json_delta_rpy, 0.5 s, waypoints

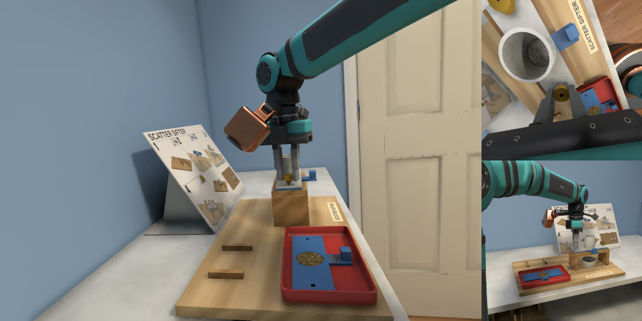R 653 60 137, 0 0 -100, -81 -59 0, 25. Camera 162 400 279, 90 -41 -16, -43 -90 -10

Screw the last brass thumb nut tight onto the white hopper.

{"arm": {"position": {"x": 0.0, "y": 0.0, "z": -4.0}, "rotation": {"roll": 0.0, "pitch": 0.0, "yaw": -11.0}, "grip": 0.14}}
